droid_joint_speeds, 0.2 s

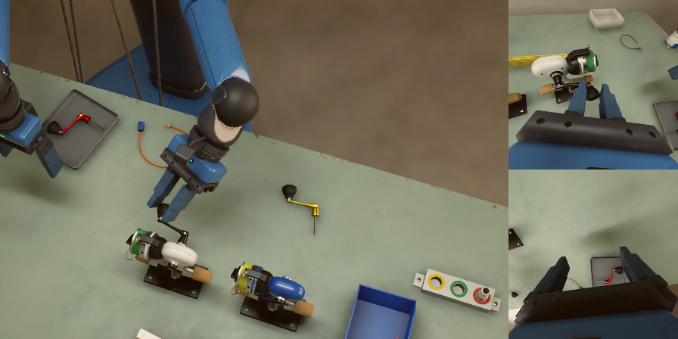R joints -35 23 83 0 -100 -140, 501 78 131, 8 6 -99, -8 -99 -7, 94. L joints 37 -4 104 47 -75 117, 508 341 142, 72 -33 -60, -41 -91 0, 26. Torso joints 806. Camera 899 707 1343, -38 -19 -90, -37 93 -4

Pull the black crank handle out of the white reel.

[0.00, -0.01, 0.02, 0.00, -0.01, 0.00, 0.00, 0.05, -0.08, 0.08, 0.02, -0.03, -0.04, 1.00, 0.000]
